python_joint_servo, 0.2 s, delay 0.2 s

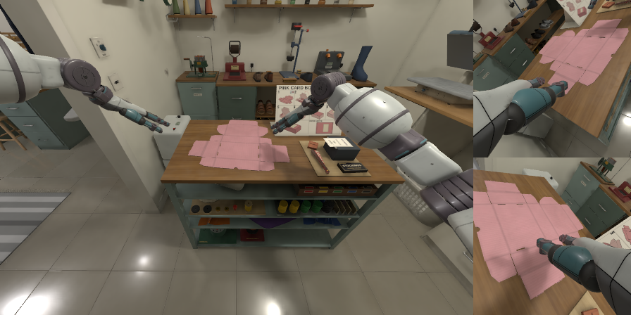R joints 96 42 -51 84 67 -86 3, 850 -267 958, -20 -11 -97, 86 46 -23, 58, tips 89 108 107, 47 181 115, 8 192 124. L joints -17 124 36 96 112 -46 -4, 765 390 1017, -15 11 -98, -86 48 19, 59, tips 89 -108 107, 46 -181 115, 8 -194 120. Torso joints 402. Base. Head 0 40. Camera 233 0 1362, 77 0 -64, 0 -100 0
right.servo_j([1.668, 0.726, -0.883, 1.458, 1.166, -1.496, 0.056])
right.gripper.move(0.058)
right.move_thumb(0.089, 0.108, 0.107)
right.move_index(0.047, 0.181, 0.115)
right.move_middle(0.008, 0.192, 0.124)
left.servo_j([-0.305, 2.172, 0.634, 1.670, 1.956, -0.807, -0.070])
left.gripper.move(0.059)
left.move_thumb(0.089, -0.108, 0.107)
left.move_index(0.046, -0.181, 0.115)
left.move_middle(0.008, -0.194, 0.120)
torso.move(0.402)
base.move(0.000, 0.000, 0.000)
head.move(0.000, 0.699)

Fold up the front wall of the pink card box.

right.servo_j([1.616, 0.702, -0.890, 1.266, 1.184, -1.409, -0.193])
right.gripper.move(0.059)
right.move_middle(0.007, 0.194, 0.121)
left.servo_j([-0.567, 2.345, 0.790, 1.381, 2.127, -0.826, -0.345])
